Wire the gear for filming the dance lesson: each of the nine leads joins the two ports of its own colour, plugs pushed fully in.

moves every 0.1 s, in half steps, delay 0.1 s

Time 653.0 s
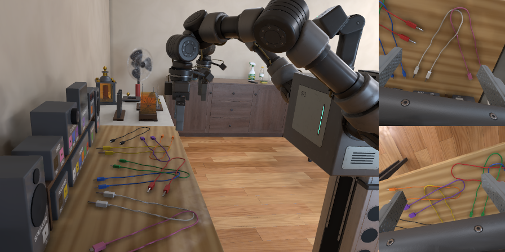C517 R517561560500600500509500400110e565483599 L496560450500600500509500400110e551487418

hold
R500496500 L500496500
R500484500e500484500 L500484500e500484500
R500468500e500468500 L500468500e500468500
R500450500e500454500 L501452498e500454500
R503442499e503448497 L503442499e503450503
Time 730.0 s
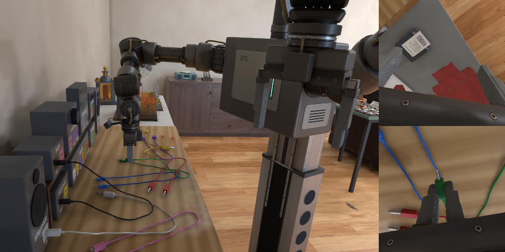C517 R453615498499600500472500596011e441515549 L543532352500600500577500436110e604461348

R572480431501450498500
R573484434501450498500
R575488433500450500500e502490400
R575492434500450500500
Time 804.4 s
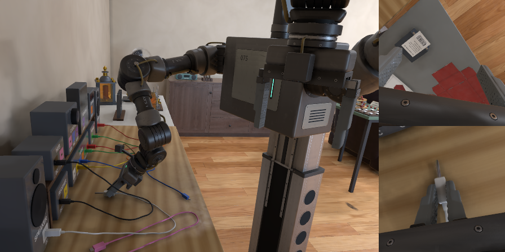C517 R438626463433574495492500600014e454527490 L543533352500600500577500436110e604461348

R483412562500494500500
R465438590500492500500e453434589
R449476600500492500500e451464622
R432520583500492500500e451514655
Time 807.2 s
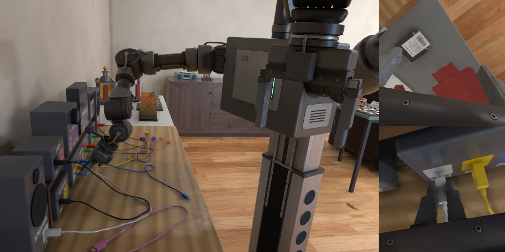C517 R408623483436576490484500599014e441528538 L544532352500600500577500436110e604461348

R445500492
R453500493
R464500495
R477500498
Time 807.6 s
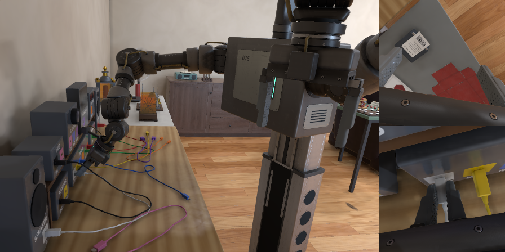C517 R406623482437577490483500599014e441528538 L545532353500600500577500436110e604461348

R494500500
R500500500
R504498500
R504498500
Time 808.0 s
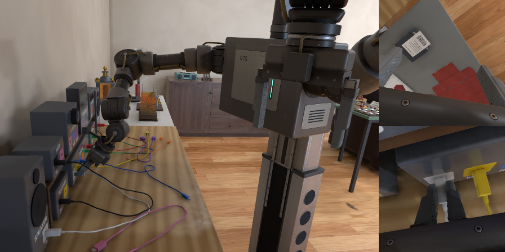C517 R406623482436576490484500599014e441528538 L543532352501600500577500436110e604461348

R504498500
hold
hold
R504498500501500503511
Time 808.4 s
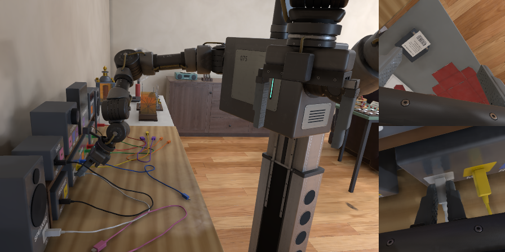C517 R406623482435576490484500599014e441528538 L543532352500600500577500436110e604461348

hold
hold
hold
hold
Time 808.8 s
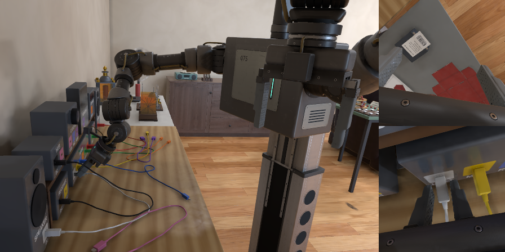C517 R407623482435575490484499599025e441528538 L543532352500600500577500436110e604461348

hold
R514488503
R538466506500498500500
R554446489500486500500
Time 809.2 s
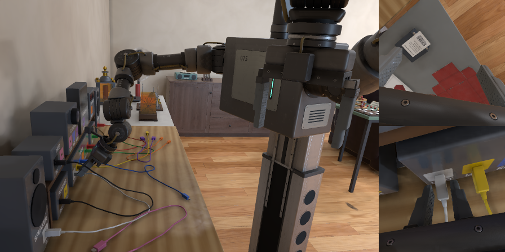C517 R408622483435575490484499599025e441528538 L543533352500600500577500436110e604461348

R552440454500466500500
R543446427500448500500e495458518
R540462423500436500500e499464532
R549476433498432499500
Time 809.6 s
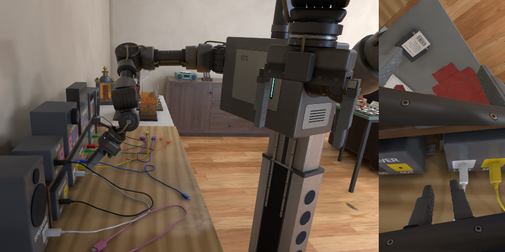C517 R419610472441575471456499590025e440520541 L543532352500600500577500436110e604461348

R565484448498430499500e504502562
R579488462498432499500e508522569
R590492473498432499500
R596498479498430499500
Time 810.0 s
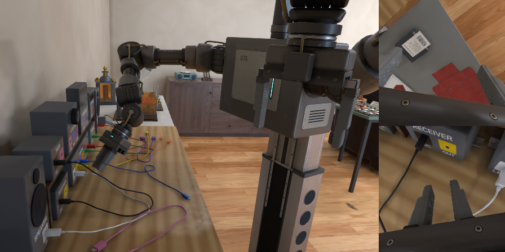C517 R433608464459575448421500562025e441522552 L543532352500600500577500436110e604461348

R601500483498430499500
R609504490498430499500
R615506495498430499500
R619508503498432499500e503506508
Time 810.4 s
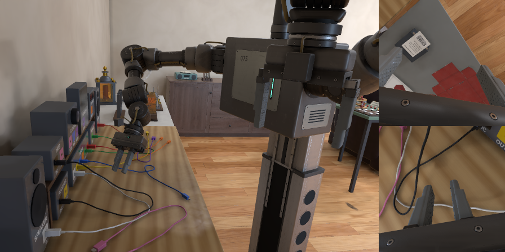C517 R453609461486575435402500520025e443524559 L543532352500600500577500436110e604461348

R624512507498432499500e503516503
R629514511498432499500e504528501
R633520517501432498500e503536493
R634522519501432498500e497526473
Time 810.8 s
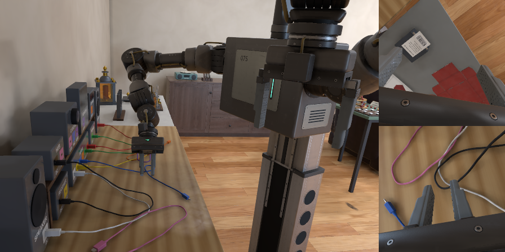C517 R478611463517575436403500475025e443529559 L543532352500600500577500436110e604461348

R634530524501436498500e495526457
R619536525498444499500e498532456
R593542521498458499500
R555536513500474500500
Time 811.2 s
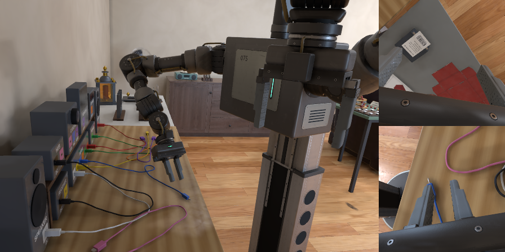C517 R501618468539574446419500441025e443535551 L543533352500600500577500436110e604461348

R527522508501488498500
hold
hold
hold
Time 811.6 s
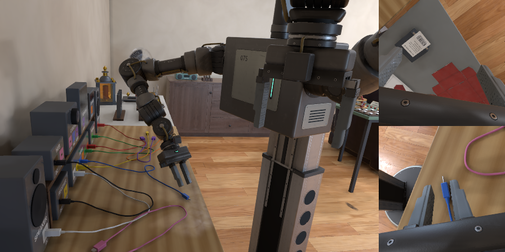C517 R504621469543574448423500437025e443537549 L543532352500600500577500436110e604461348

R502514494502498501500
R505530491
R505542491500498500500
R502542494
R501536498e511536504
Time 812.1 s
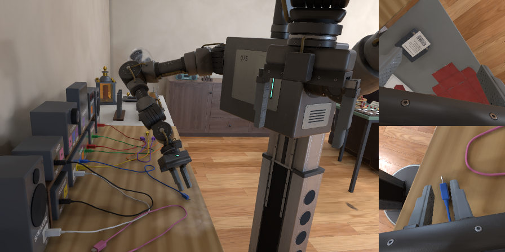C517 R505627467543574449423501436025e444542547 L543533352500600500577500436110e604461348

R502526501e512532509
R502514501e507520509
R500506500e503508503
Re500502500
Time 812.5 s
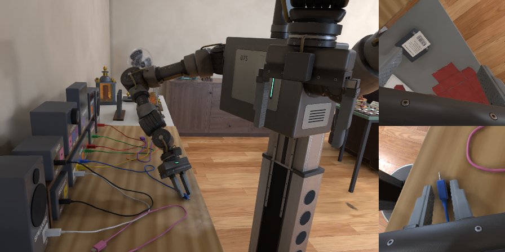C517 R505631467543574449423500436025e446546548 L543532352500600500577500436110e604461348

R500500500500500500475
hold
hold
hold
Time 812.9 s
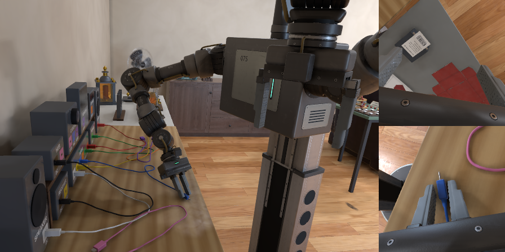C517 R505631467543574449423500436011e446547548 L543532352500600500577500436110e604461348

hold
hold
R494466500500502500500
R485432499500506500500
R459404495499520502500
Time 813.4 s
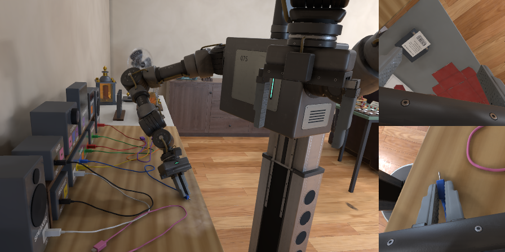C517 R505628467543574448423500436011e445543549 L543532352500600500577500436110e604461348

R433400491500536500500
R404408489500550500500
R387420488500560500500e501436554
R380432490500564500500e504444546
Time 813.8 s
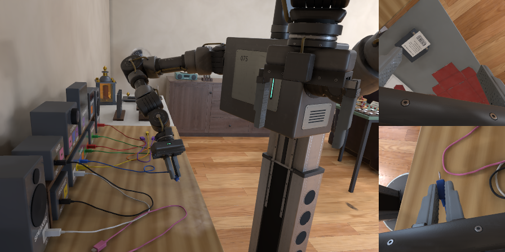C517 R491609465528574440409500458011e444530559 L543532352500600500577500436110e604461348

R381444493500566500500e504456540
R384454496499566502500e503462527
R384460500499568502500
R389464504499568502500
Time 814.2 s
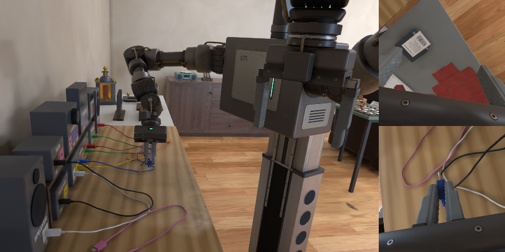C517 R468599464500574433400500501011e444522565 L543532352500600500577500436110e604461348

R392466508499568502500
R397470512499568502500
R400474515500568500500
R404478521500568500500e488452448
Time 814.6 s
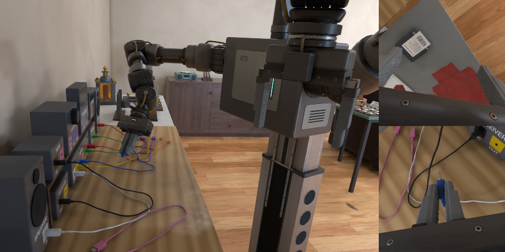C517 R447592466470574440411500545011e443515562 L543532352500600500577500436110e604461348

R408482527502566501500e487442433
R413484531502566501500
R422488541502568501500
R443490559502568501500
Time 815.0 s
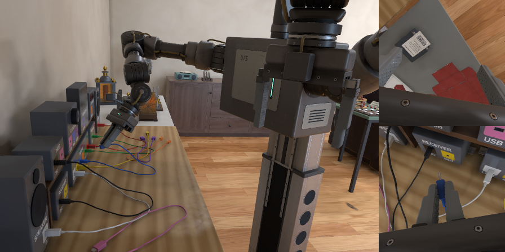C517 R429589471447574458438501579011e442505550 L543532352500600500577500436110e604461348

R463492580501566503500
R466496588501556503500e502468449
R459502579502546501500
R447508548503528499500
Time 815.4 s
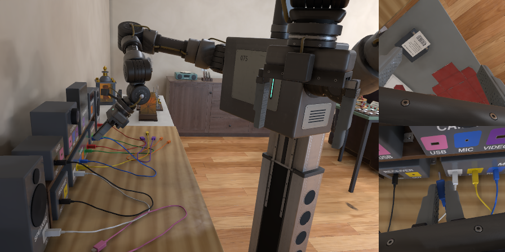C517 R421587485434573482475501597011e442499542 L543533352500600500577500436110e604461348

R445510515
R461508500502502501500
R484502498
hold
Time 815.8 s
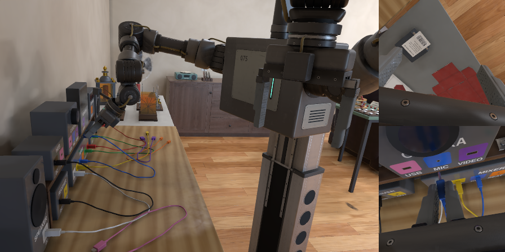C517 R412589489433573489483500599011e442501544 L543532352500600500577500436110e604461348

R503498499
hold
hold
R490500498
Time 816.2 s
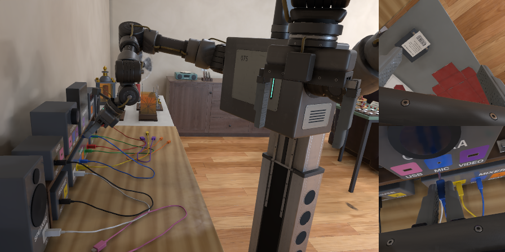C517 R412588489433573489483500599011e442501544 L543532352500600500577500436110e604461348

R482500497
hold
R494500500
hold
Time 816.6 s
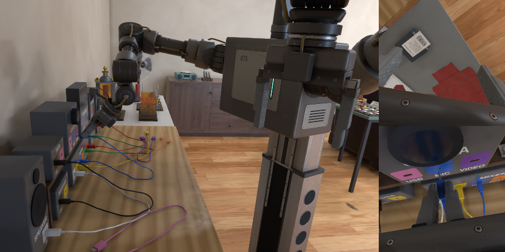C517 R410588489433573489483500599011e442502545 L543532352500600500577500436110e604461348

hold
hold
R495500502500502500500
R487502501
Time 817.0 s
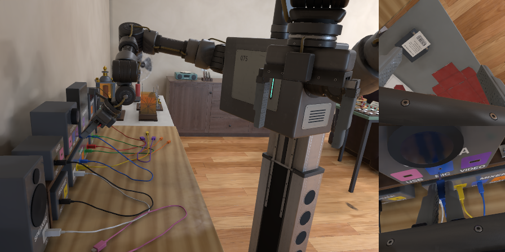C517 R409588489433573489483500599011e442502545 L543532352500600500577500436110e604461348

R475502499
R467500496
R462498494
R457498494
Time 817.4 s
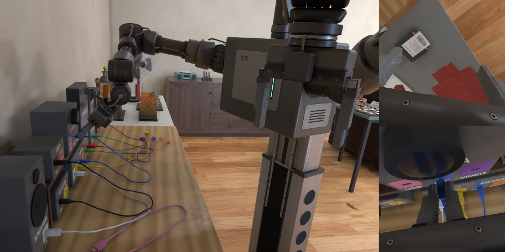C517 R406589489434574489484499599011e442502546 L543532352500600500577500436110e604461348

R459500495499502504500
R469500497
R481500499
R494500500
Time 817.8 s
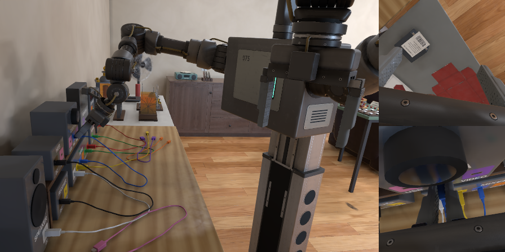C517 R405589488435575489483500599011e442503547 L544532352500600500577500436110e604461348

R502500501
R506498502
hold
hold
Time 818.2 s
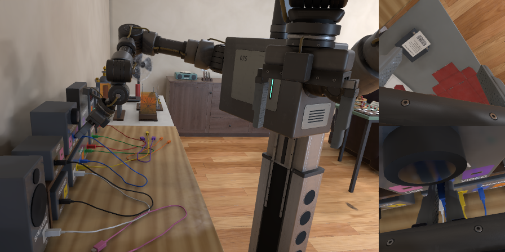C517 R405589488433574489484500599011e441503547 L543533352501600500577500436110e604461348

R504498500
hold
hold
R506498500500500500511
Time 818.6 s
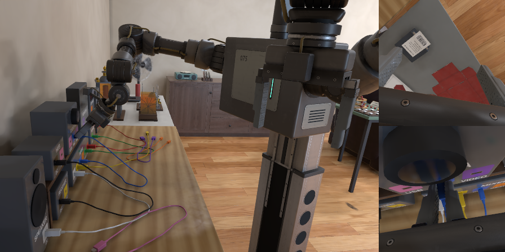C517 R405589488433573489484500599011e441503546 L543532352500600500577500436110e604461348

hold
hold
R504498501
R516490504e501488496
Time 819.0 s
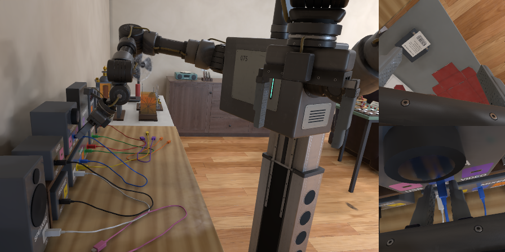C517 R405589488433573489484500599022e442503546 L543532352500600500577500436110e604461348

R539476509e504468489
R570468525499506497500
R595476549498514495500e507450475
R596492578495522490513e510454478
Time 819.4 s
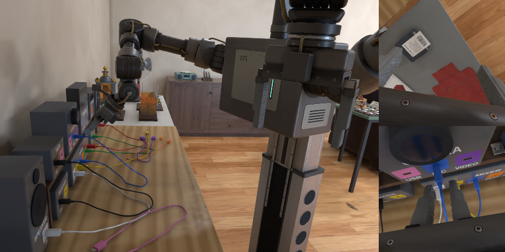C517 R417584493434574491488501599022e443496544 L543533352500600500577500436110e604461348

R584506605492530486500e509464514
R551516625491538484500
R516524637490544481500
R495530640488546480500
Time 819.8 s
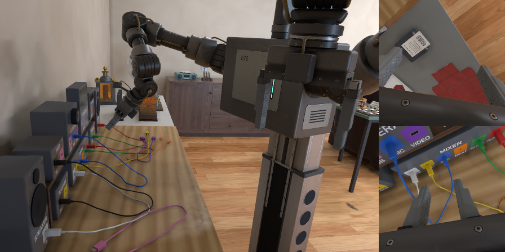C517 R428586515440580501511507599035e445493554 L543533352500600501577500436110e604461348

R495532642488548480500
R504532639488548480500e554534649
R517532633490548481500e560534633
R526534632491548484500e568542625
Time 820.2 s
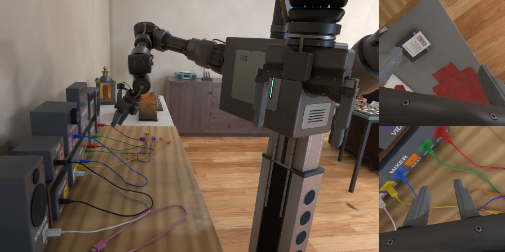C517 R428593542453588511543511590035e454500585 L543532352500600500577500436110e604461348

R531536630491550484500e576560619
R536538630491550486500e586570615
R542540630491552486500e595572605
R547540628491552486500e597562589
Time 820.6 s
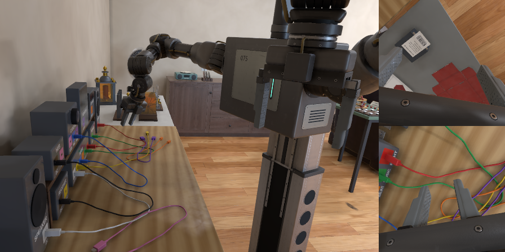C517 R435600567468593518571511570035e471512607 L543532352500600500577500436110e604461348

R553542623492554486500e595554575
R558542617492554486500e590536561 Le500500500
R563546614494554487500e581516551
R569548617494556487500e577498545
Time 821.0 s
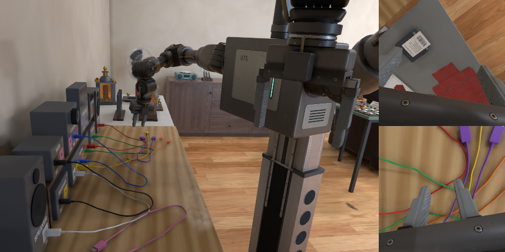C517 R445608589484596522591506541035e488520620 L543532352500600500577500436110e604461348

R572550613494558489500e572488536
R564550589495550492500
R553550568496540494500
R534538541498526495500
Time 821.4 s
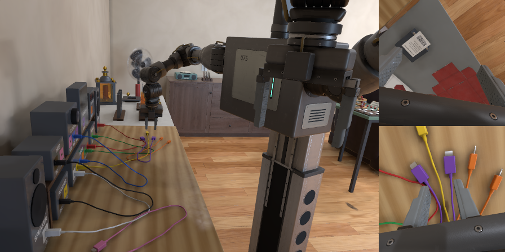C517 R458618608498598521600501507035e499518625 L543532353500600500577500436110e604461348

R516520519
hold
hold
hold
R498510506521500502500
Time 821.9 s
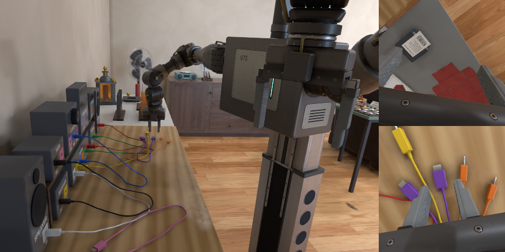C517 R460621610500598521600500502035e500518626 L543532352500600500577500436110e604461348

R496520509538500502500
R495532509540500501500
R496540505528500500500
R499540504515500501500
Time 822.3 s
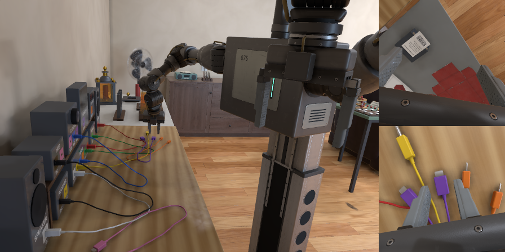C517 R459625612500592540600500501035e485521618 L543532352500600500577500436110e604461348

R503532503506500500465
R504518501
hold
hold
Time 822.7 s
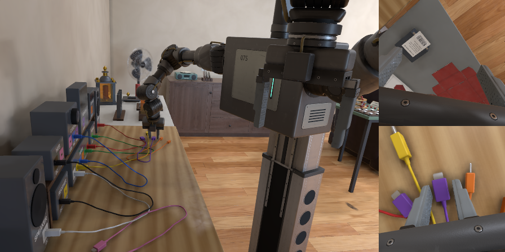C517 R460631612499590544600500501020e481522615 L543532352500600500577500436110e604461348

hold
hold
hold
R491480496497494501500
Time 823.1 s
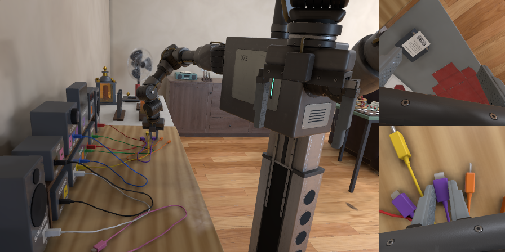C517 R459631612499590544600500501020e481522615 L543532352500600500577500436110e604461348

R476462491497486501500
R448460478500468500500
R426474465500450500500
R410488457500440500500
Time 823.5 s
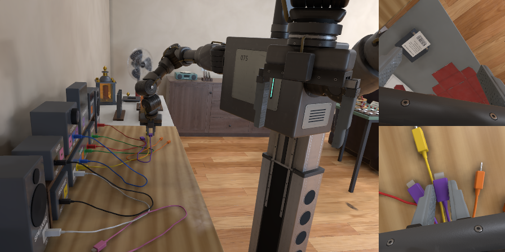C517 R451625608491590542598500521020e482521616 L543532352500600500577500436110e604461348

R407498453500438500500
R408510454502438501500
R417518459501444503500
R442530471499460502500
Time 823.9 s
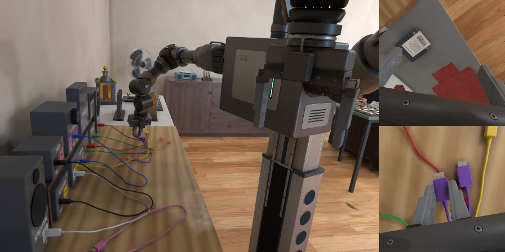C517 R434626600475590536582500557020e477522613 L543532352500600500577500436110e604461348

R468534483499478502510
R488526493500490500500
hold
R500502500
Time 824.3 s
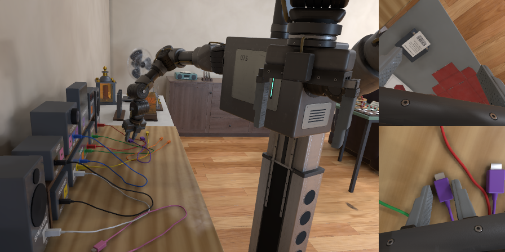C517 R429631597471590533575500566030e475523610 L543532352500600500577500436110e604461348

R502500501501500503500
R502500501511500511500
R502502501524500522500
R502502501530502527500
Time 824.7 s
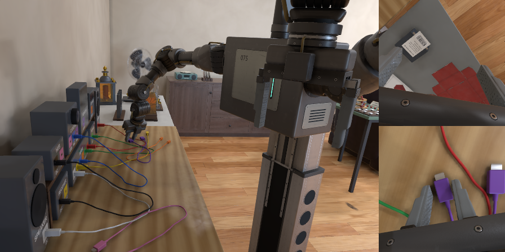C517 R429631598465585539576500566030e473525609 L543532352500600500577500436110e604461348

R501502498529500524500
R499500497518500515500
R500500500508500507500
hold
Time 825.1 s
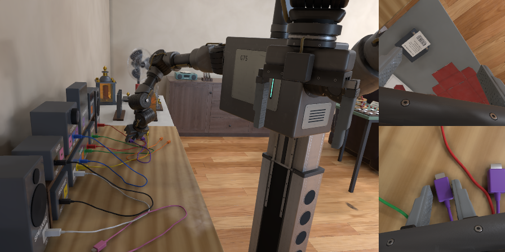C517 R429631597456575550576501565030e468529603 L543533352500600500577500436110e604461348

hold
R500500500
R499502497500490500510
R501502498501470498500
